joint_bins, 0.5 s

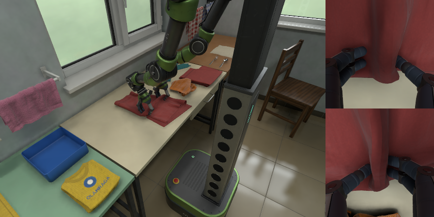R joints -17 15 50 11 -103 16, 418 -94 166, 1 0 -100, 100 0 1, 21, tips 0 -19 143, 12 19 145, -12 19 145. L joints -17 15 50 11 -103 16, 418 94 166, 1 0 -100, -100 0 -1, 44, tips 0 31 145, 12 -30 146, -12 -30 146. Torso joints 794. Base. Camera -260 833 979, 46 -63 -62, -82 -57 -3

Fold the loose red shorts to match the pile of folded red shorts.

128 128 128 128 128 128 97 128 120 129 128 134 129 128 135 129 128 128 128 128 128 128 37 128 123 128 128 134 127 128 133 128 128 128 128 128
